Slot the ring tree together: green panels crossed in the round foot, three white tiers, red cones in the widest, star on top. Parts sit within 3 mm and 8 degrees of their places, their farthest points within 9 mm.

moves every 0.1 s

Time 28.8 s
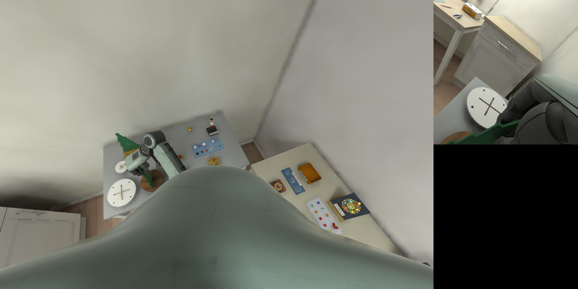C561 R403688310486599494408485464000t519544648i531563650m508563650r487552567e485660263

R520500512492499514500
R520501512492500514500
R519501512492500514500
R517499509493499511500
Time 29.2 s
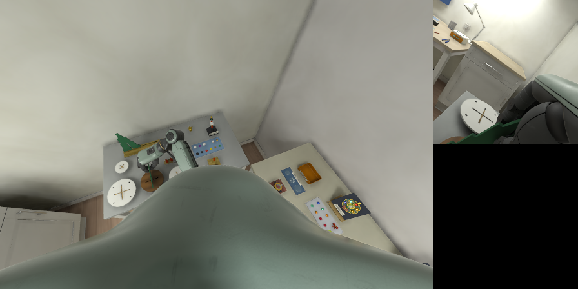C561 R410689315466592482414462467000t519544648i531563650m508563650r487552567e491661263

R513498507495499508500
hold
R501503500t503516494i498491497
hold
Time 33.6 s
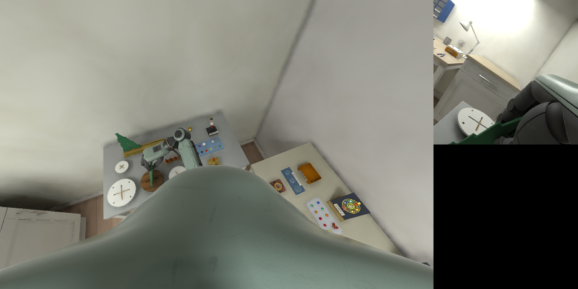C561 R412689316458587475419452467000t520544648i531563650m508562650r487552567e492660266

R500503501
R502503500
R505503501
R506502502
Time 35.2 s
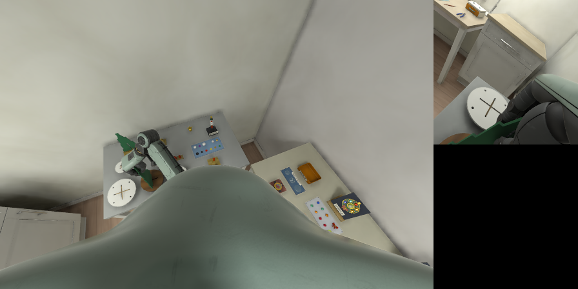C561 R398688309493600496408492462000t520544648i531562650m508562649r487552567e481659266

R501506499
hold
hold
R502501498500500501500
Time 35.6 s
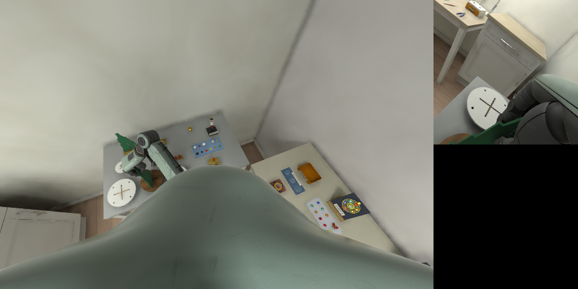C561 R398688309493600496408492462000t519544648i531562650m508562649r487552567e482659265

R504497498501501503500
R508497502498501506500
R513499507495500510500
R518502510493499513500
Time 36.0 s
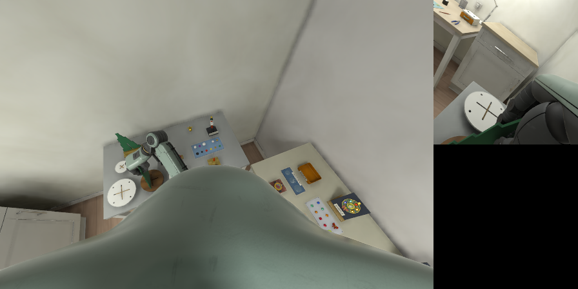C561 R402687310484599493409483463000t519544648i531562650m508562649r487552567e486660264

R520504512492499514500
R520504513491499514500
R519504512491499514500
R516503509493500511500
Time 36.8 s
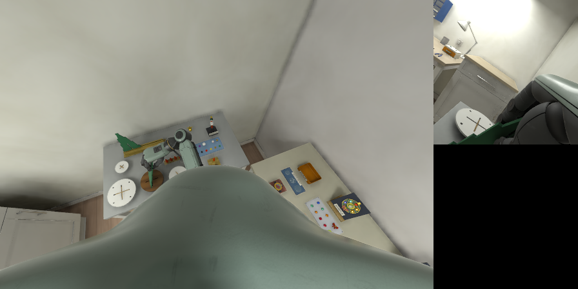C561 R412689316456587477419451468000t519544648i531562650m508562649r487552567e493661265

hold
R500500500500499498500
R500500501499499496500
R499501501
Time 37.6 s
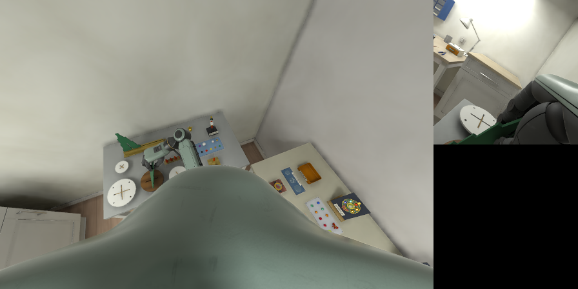C561 R413690316460588476417454468000t519544648i531562650m508562649r487552567e492660266

R504502502501500499500
R492497498503500493500
R480493493505500486500
R473492490506500483500
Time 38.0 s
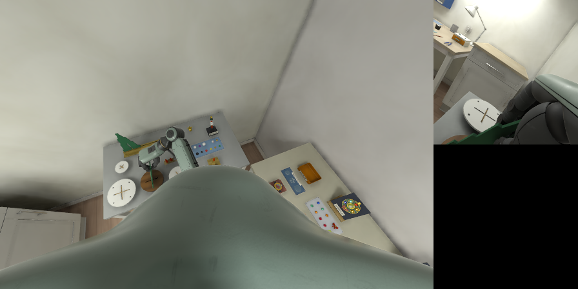C561 R409689315473594481412468465000t519544648i531562650m508562649r487552567e490660266

R473494490507500483500
R475497492506500485500
R478499493505500488500
R485501493505500493500
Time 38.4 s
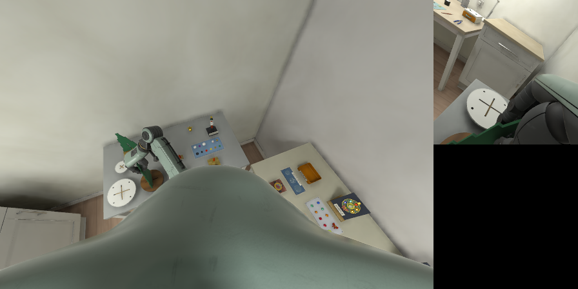C561 R399688312494599489407491463000t519544648i531562650m508562649r487552567e481658269

R492502492506500497500t502517494m499492496
R499504491505500499500
R502505491504500501500
R503505495
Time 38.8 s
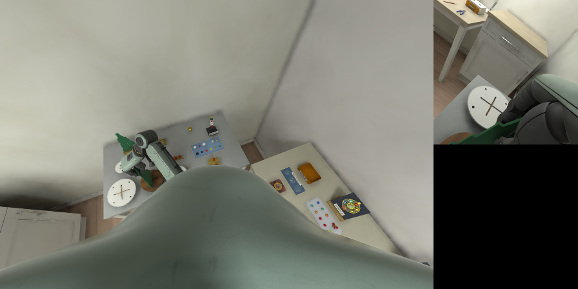C561 R398688309495600497407494463000t519544648i531562650m508563650r487552567e481659266

R502505499501500501500
hold
hold
R502500500500500501500
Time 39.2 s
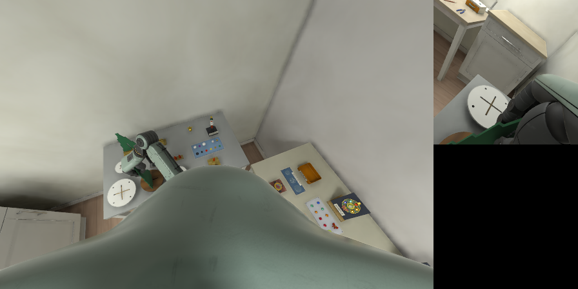C561 R398688309495600498407494463000t519544648i531562650m508563650r487552567e482659265

R504496500500501503500
R509496503497501507500
R514497507495500510500
R518499510493500513500
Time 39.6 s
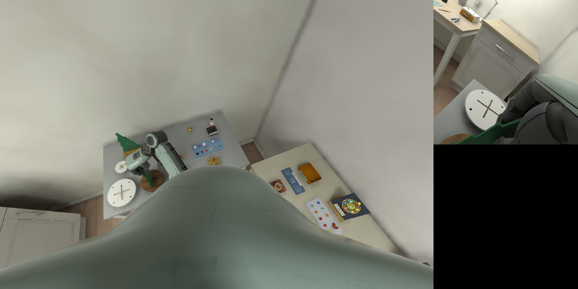C561 R403688310483598492408482464000t519544648i531562650m508563650r487552567e486660263

R520501512491499514500
R520501512491499514500
R519500512492500514500
R516499509494500511500
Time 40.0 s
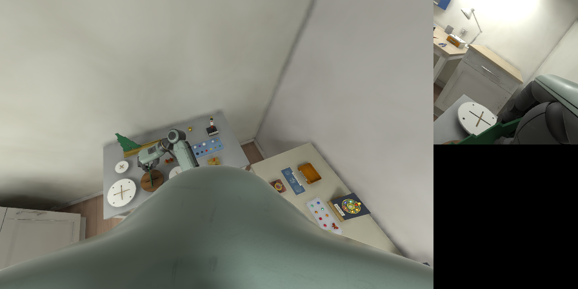C561 R409688314465592481414460467000t519544648i531562650m508563650r487552567e492661264

R513500506495500507500
R506503503497500504500
hold
R499502500
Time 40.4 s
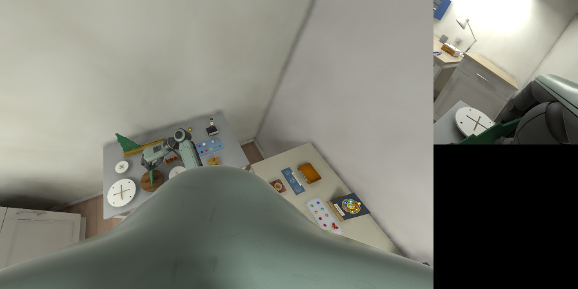C561 R412689316458588477418452469000t519544648i531562650m508563650r487552567e493661264

hold
hold
hold
R501500499500500501500
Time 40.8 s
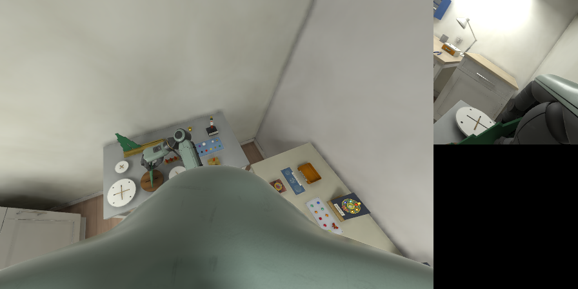C561 R412689316458588477418452469000t519544648i531562650m508563650r487552567e492661265

R501501499499500502500
R501502499
R500502499
R502503500
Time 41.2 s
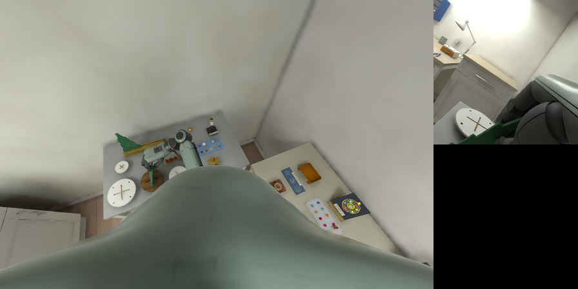C561 R412689316456587476418451470000t519544648i531562650m508563650r487552567e493661264

R505503502
R506503503
R503502501500500499500
R492497497502500493500
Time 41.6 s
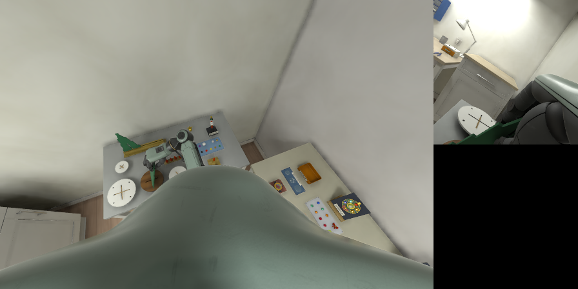C561 R414691316458588476417452470000t519544648i531562650m508563650r487552567e493661264

R481493493505500486500
R474492492507500483500
R472494492507500483500
R474496493506500485500
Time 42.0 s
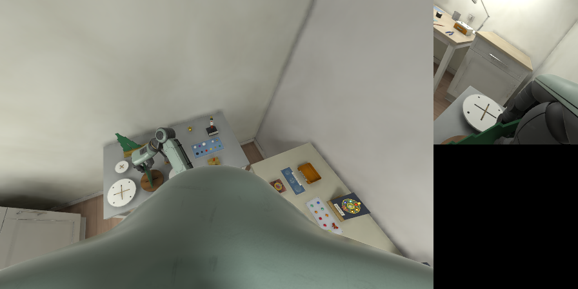C561 R405688314479596484409475466000t519544648i531562650m508563650r487552567e487660266

R478499493506500488500
R485501492506500492500
R493502491505500496500
R499504491505500500500
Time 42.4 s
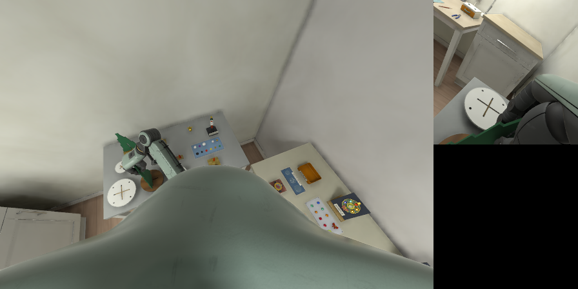C561 R398688310492600494407491465000t519544648i531562650m508563650r487552567e482659267

R502505493504500502500
R503505496
hold
R500505500500500500500
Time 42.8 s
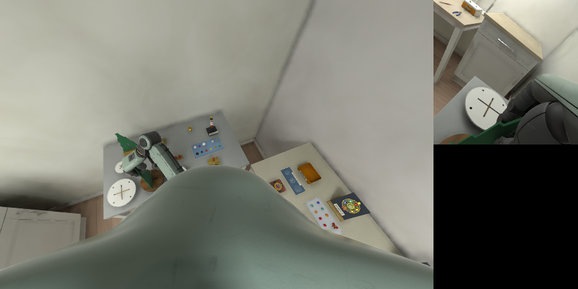C561 R398688309491600497407490465000t519544648i531562650m508563650r487552567e483660264

hold
hold
R502500499500500502500t502515495
R504497500500500503500
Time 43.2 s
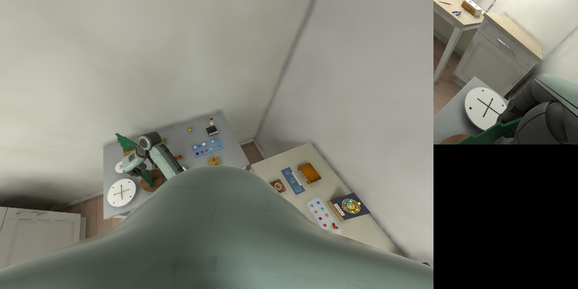C561 R399688308490599497407489465000t519544648i531562650m508563650r487552567e484660263

R508497504498500506500
R514500507495500510500
R518503510493500512500
R520503512492499514500
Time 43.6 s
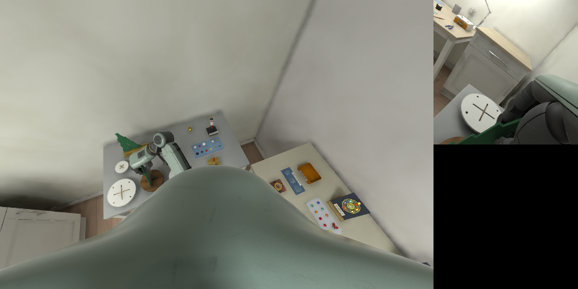C561 R404688312475596490410473466000t519544648i531562650m508563650r487552567e488661262

R520504512491499514500
R519504511491500513500
R515503509493500511500
R510502507496500508500
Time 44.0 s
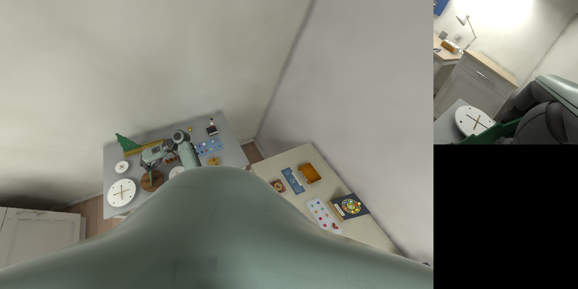C561 R411689315457588479418452470000t519544648i531562650m508563650r487552567e493661263

R505501504498500504500
hold
hold
hold
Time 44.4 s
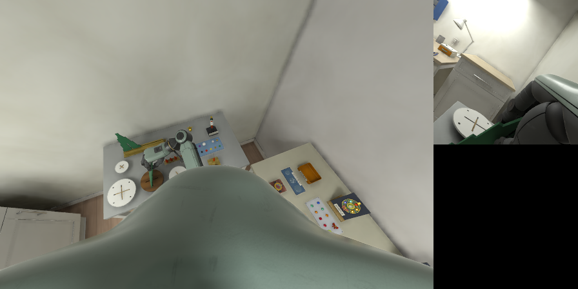C561 R412689316455586478419450471000t519544648i531562650m508563650r487552567e493661263

R500499500500499499500
R500500501499499499500
R500502501
R500503500
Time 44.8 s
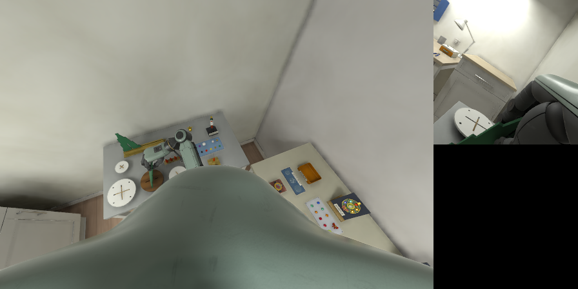C561 R412689316456587476418451470000t519544648i531562650m508563650r487552567e493661264

R502503501
R505503501
R506503502
R503502501500500499500
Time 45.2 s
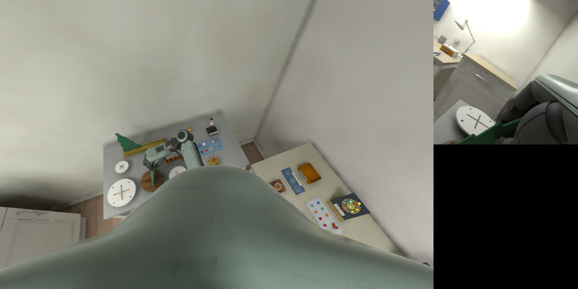C561 R414691317456587476418451470000t519544648i531562650m508563650r487552567e493661264

R492497498503500492500
R480493493505500486500
R474492490506499483500
R474494490507500483500
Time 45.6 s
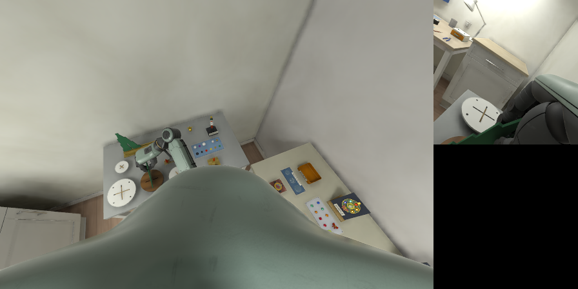C561 R407689315473594482411468467000t519544648i531562650m508563650r487552567e489660266

R475497491507500486500
R479499492505500488500
R485501492505500492500
R492503492506500496500
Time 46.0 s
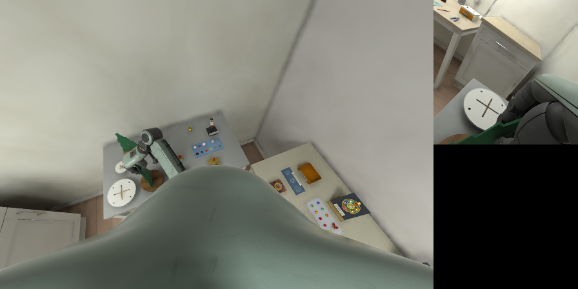C561 R399688311491599491407488465000t519544648i531562650m508563650r487552567e482658267

R498505492505500499500
R502506492504500501500
R503506495
R502506499500500501500
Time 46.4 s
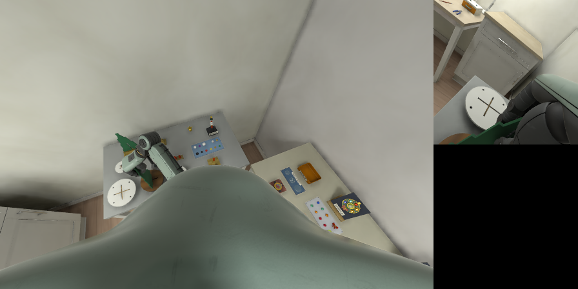C561 R398688309491600498407491465000t519544648i531562650m508563650r487552567e483660264

hold
hold
R502499499500500501500
R504496499499500502500
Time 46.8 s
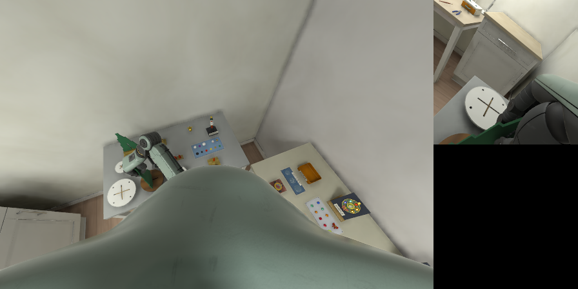C561 R399688308490599497407490465000t519544648i531562650m508563650r487552567e484660263

R508496503497500506500
R513498507495500510500
R518500510493499512500
R520501512492499514500
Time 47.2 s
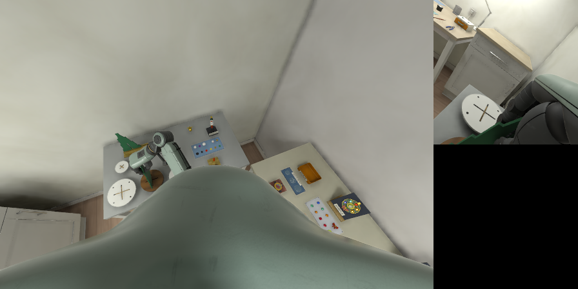C561 R404687311478597490409476466000t519544648i531562650m508563650r487552567e488661263

R520504512491500514500
R519505512491500513500
R515504509493499511500
R511502506496500508500
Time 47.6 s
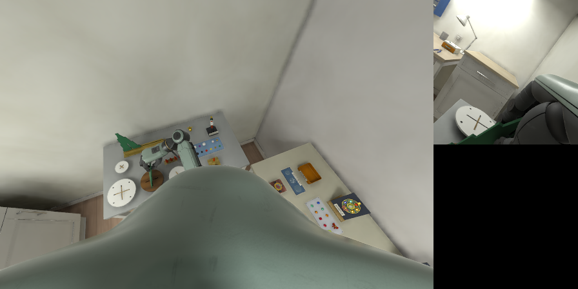C561 R411689315459589478417454469000t519544648i531562650m508563650r487552567e493661263

R506501503498500504500
hold
hold
hold
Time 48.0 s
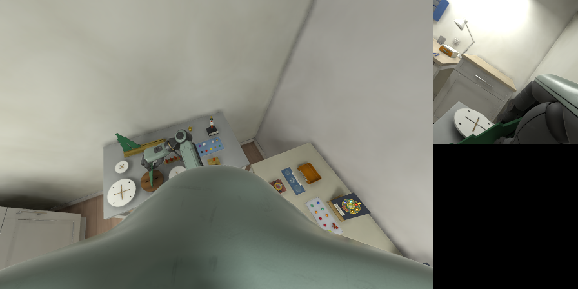C561 R412689316456587477418450470000t519544648i531562650m508563650r487552567e493661264

hold
R499499504497499499500
R498499506495498498500
R498502505496498498500
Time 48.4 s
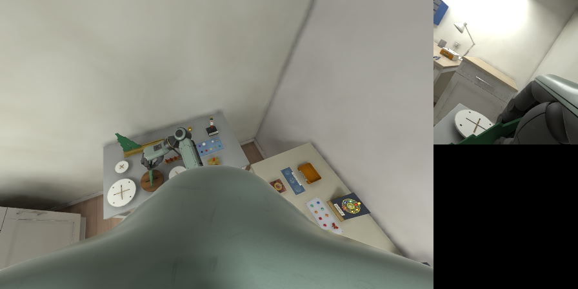C561 R411689317458586472418450471000t519544648i531562650m508563650r487552567e492660267

R499504502
R502503500
R504501500
R502500500501500498500
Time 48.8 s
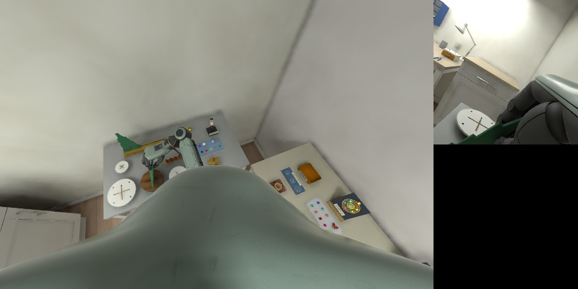C561 R412690318459586471418451471000t519544648i531562650m508563650r487552567e491660268

R499500500502500497500
hold
hold
R500499500
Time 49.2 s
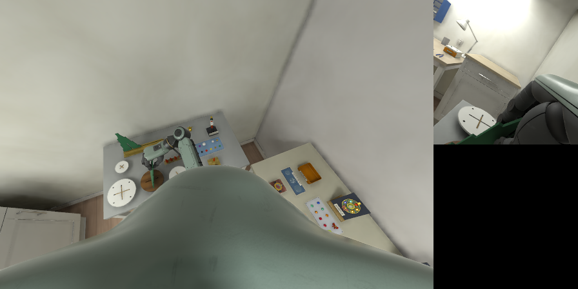C561 R412690318461588473417453470000t519544648i531562650m508563650r487552567e491660268

hold
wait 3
R500500500
hold
hold
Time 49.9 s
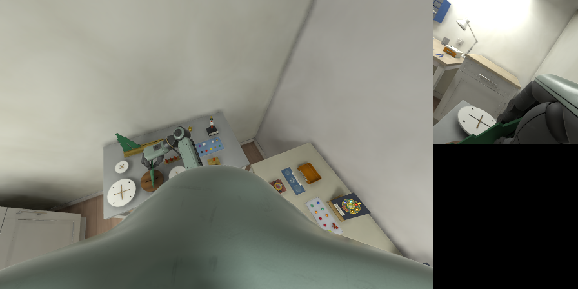C561 R412690318461588473417453470000t519544648i531562650m508563650r487552567e491660268

R493498498502500495500
R486496495504500490500
R482494493505500488500
R481495492505500487500
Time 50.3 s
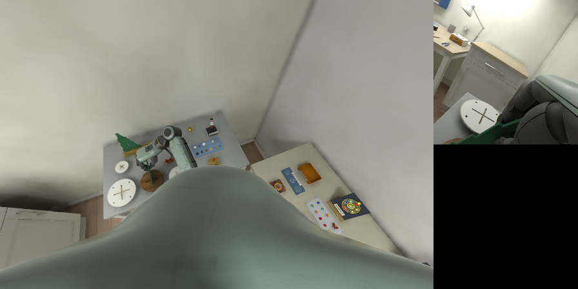C561 R406688316474594478411468468000t519544648i531562650m508563650r487552567e488659269

R481496492505500487500
R481498493504500488500
R483499494504500490500
R486501494503500492500
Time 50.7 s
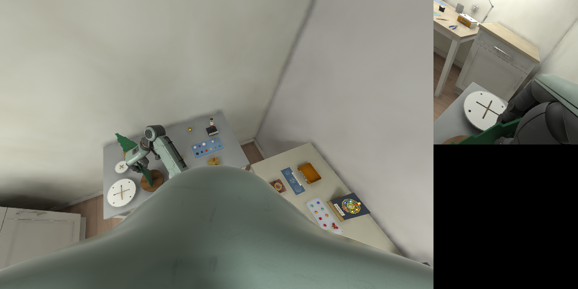C561 R399688313491598485407486466000t519544648i531562650m508563650r487552567e481657270

R490502495502500495500
R494503497501500497500
hold
R501503499500500500500
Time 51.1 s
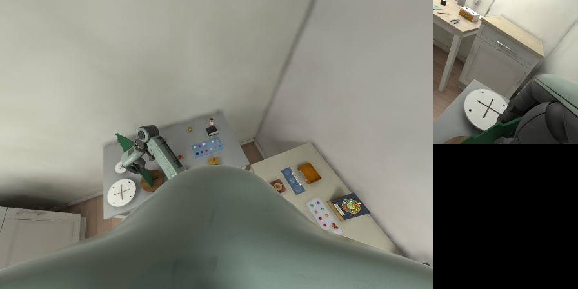C561 R397688312495599486406491466000t519544648i531562650m508563650r487552567e478657271

hold
R501503500
hold
R502502501499499501500
R502502502499498502500
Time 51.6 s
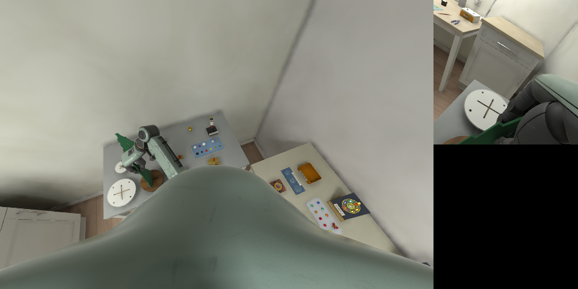C561 R397688312495599486407490465000t519544648i531562650m508563650r487552567e479657271

hold
R501503501499499501500
hold
R501503500500501500500
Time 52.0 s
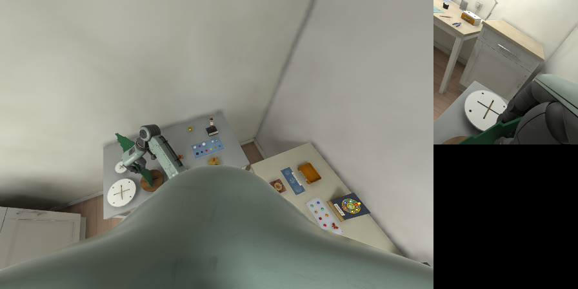C561 R397688313494599485407489464000t519544648i531562650m508563650r487552567e478656272

R500503500500503500500
R500503500500503500500
R500503500500501500500
R501504500500498500500
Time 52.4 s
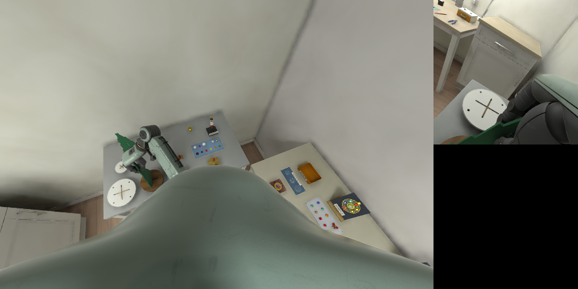C561 R397688313494599486406489467000t519544648i531562650m508563650r487552567e479657271

hold
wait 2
R500501500t503515495i497490495
R500500500
R500500501500500501500
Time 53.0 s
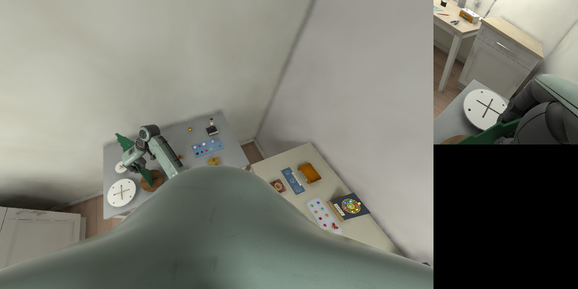C561 R397688313494599486407490465000t519544648i530562650m508563650r487552567e479656271

R500499501501500501500
R501499499502500501500
R501500496503500501500
R502500495503500502500
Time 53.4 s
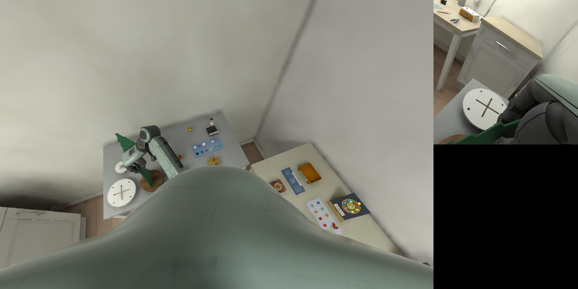C561 R397688313493599488407489465000t519544648i530562650m508563650r487552567e480657270

R502501496503500502500
R501501498
hold
hold
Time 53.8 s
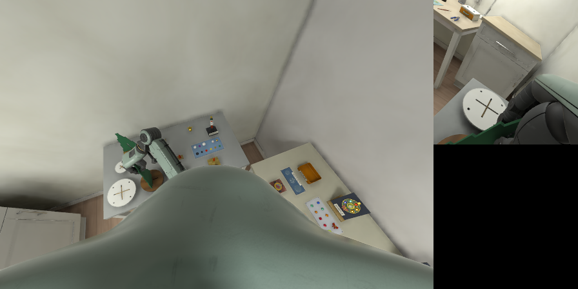C561 R398688312491599491407489465000t519544648i530562650m508563650r487552567e481658268

R500500500
R500499501
R500499502500499501500
R500499502500498501500
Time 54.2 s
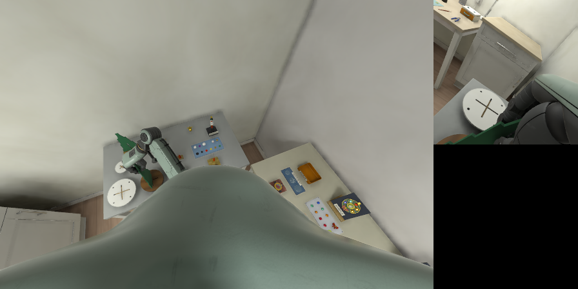C561 R398688312491599491407488464000t519544648i530562650m508563650r487552567e481658268

R500499502500497500500
R499500501500497500500
R499500501500500500500
R500500500500504500500
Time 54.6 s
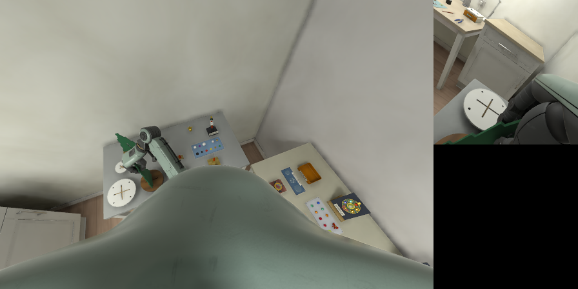C561 R398688312492599491408489463000t519544648i530562650m508563650r487552567e480657269

R500500500500506500500
R500501500501505501500
R500501500501501501500
R500501500500496500500
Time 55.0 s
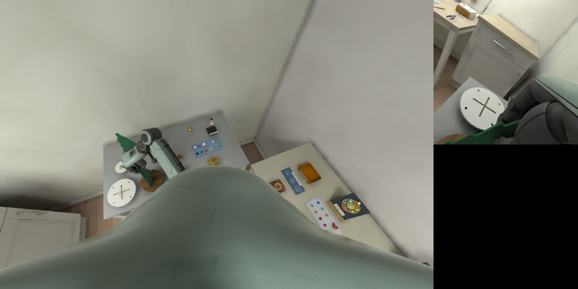C561 R397688313490599492406488467000t519544648i530562650m508563650r487552567e481658268

R500502500500493500500
R500502500500493500500
R500502500500499500500
R500502499500504500500
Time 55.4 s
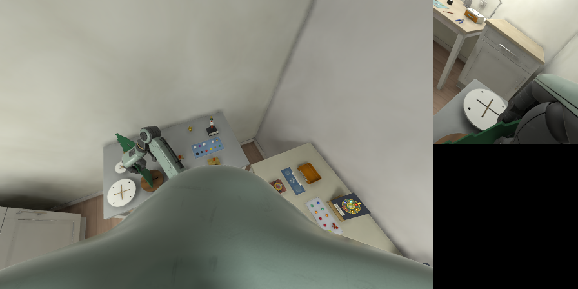C561 R398688313491599491408488462000t519544648i530562650m508563650r487552567e480657269

R501502499500504500500
hold
R500502500
hold
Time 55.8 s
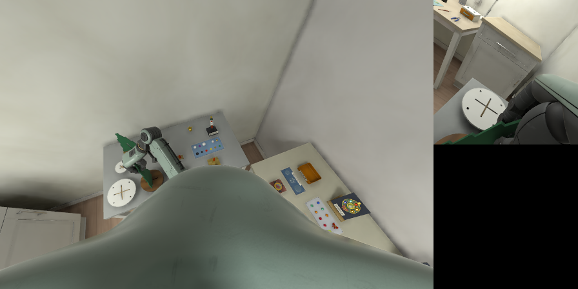C561 R397688313491599491407488464000t519544648i530562650m508563650r487552567e481658269

Rt502518494i498489496m499489494
R500500500t503524491i497486494m499487492
R500498500501501500500m499486492
R500498500502501501500t503525490
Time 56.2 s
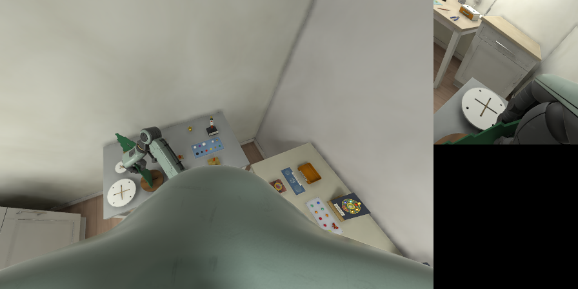C561 R398688312491599492407489465000t520544648i531562650m510562650r487552567e481658268

R500499499
R500499499501500501500
Rm496485491
hold
